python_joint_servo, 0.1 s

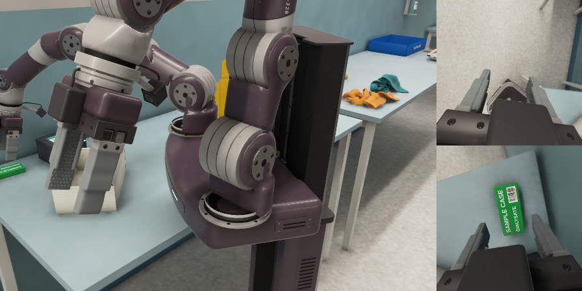R joints 30 64 5 55 13 47 -65, 586 -448 78, 22 6 -97, 45 -89 5, 71. L joints 31 -18 -1 130 1 46 -1, 307 335 368, 35 20 -92, 50 -86 0, 60. Torso joints 699. Base. Camera 252 740 601, -25 -87 -42, -96 26 3
right.servo_j([0.519, 1.110, 0.088, 0.964, 0.219, 0.821, -1.130])
right.gripper.move(0.071)
left.servo_j([0.546, -0.315, -0.021, 2.265, 0.010, 0.799, -0.026])
left.gripper.move(0.060)
torso.move(0.699)
base.move(0.000, 0.000, 0.000)

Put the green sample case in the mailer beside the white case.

right.servo_j([0.513, 1.203, 0.077, 0.888, 0.221, 0.813, -1.134])
left.servo_j([0.547, -0.316, -0.021, 2.266, 0.011, 0.799, -0.027])
